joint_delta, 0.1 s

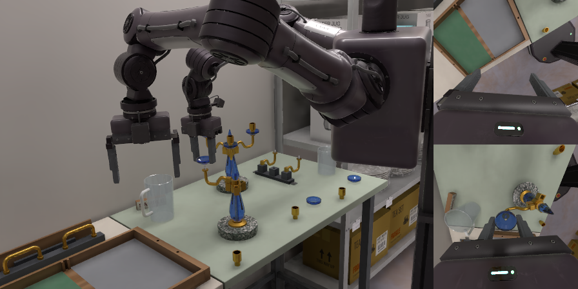R joints 111 8 -116 81 -71 26 80, 516 -16 214, -4 0 -100, -99 14 4, 46. L joints 151 58 -143 106 -84 27 -111, 441 360 317, 0 0 -100, -84 -55 0, 110. Torso joints 710. Base. Camera -75 1038 638, 44 -85 -30, -89 -44 -6

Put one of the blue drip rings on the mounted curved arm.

R495498499499503495501496 B500500500
